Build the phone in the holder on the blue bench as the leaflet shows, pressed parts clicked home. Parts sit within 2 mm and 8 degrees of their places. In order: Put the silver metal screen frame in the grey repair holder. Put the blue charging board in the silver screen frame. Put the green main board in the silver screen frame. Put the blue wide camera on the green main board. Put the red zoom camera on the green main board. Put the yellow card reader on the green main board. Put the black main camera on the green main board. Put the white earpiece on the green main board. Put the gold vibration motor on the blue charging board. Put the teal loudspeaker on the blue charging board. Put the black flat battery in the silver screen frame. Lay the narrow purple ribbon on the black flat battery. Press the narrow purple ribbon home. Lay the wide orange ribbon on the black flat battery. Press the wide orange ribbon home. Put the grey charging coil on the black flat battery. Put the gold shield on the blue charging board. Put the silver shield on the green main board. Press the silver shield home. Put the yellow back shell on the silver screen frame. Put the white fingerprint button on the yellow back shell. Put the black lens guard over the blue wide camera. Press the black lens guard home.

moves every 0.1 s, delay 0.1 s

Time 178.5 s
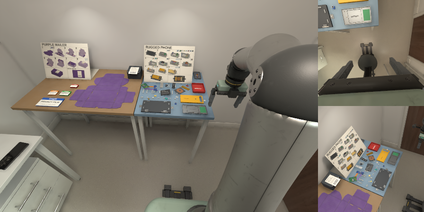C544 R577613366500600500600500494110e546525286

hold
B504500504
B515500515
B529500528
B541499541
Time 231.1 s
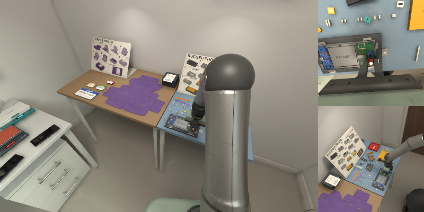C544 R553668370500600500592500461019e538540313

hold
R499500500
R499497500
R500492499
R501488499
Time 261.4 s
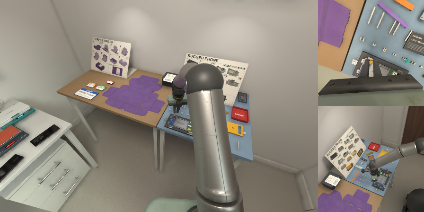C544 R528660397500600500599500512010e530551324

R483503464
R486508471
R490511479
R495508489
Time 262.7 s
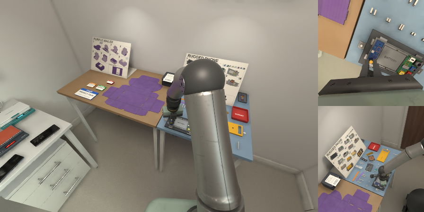C544 R520667381500600500599500512010e526545317

R500503499
R497502499
R498502498
R501502498500500501500
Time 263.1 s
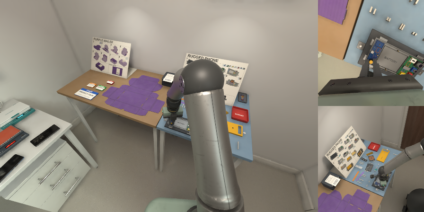C544 R520668381500600500599500512011e526545317

R501502500
R500502502
R499503502
R499502499
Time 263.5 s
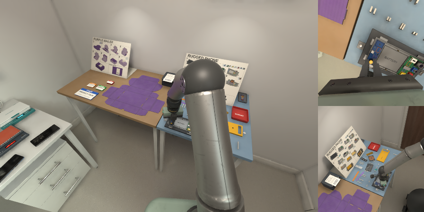C544 R520668382499600500599501512011e527545318

R500501499
hold
hold
R500502500500500500510
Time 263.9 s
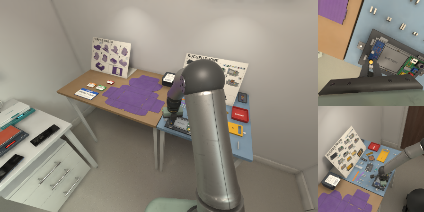C544 R520668382499600500599501512011e527545318

R500502500500500500506
hold
hold
R500499499
R500495499
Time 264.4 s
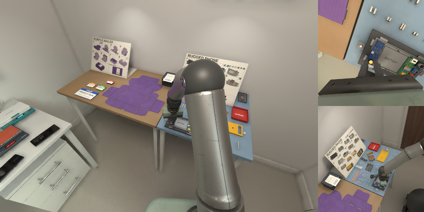C544 R520668382499600501599501512017e527545318

R500490500
R499486500
R511486504503496500506
R532489511508490501500
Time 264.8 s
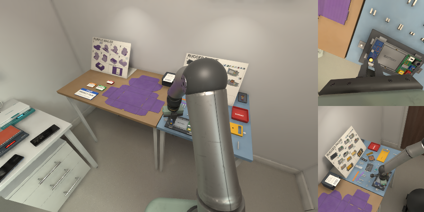C544 R520664381499600501599501512017e527543315

R547492516511486502500
R549495517512485503500
R546497516512485504500
R544498515511486504500e543501498
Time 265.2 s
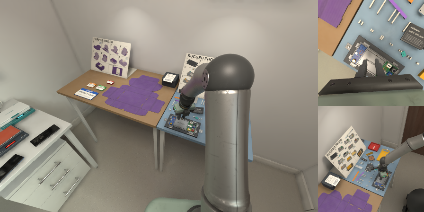C544 R540660388493598517594501534023e546540313

R539499514510487504500e542504498
R535499512509488504500
R532500510508490504500
R527502509506491504500
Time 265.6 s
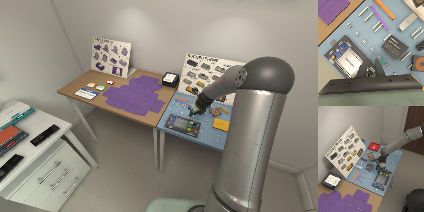C544 R558660394483594529586500552023e564542312

R518503507504494503500
hold
R500500500
hold
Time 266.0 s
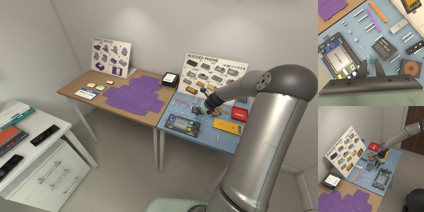C544 R564660397477592532582500558023e571545312

hold
hold
hold
R500501500
hold
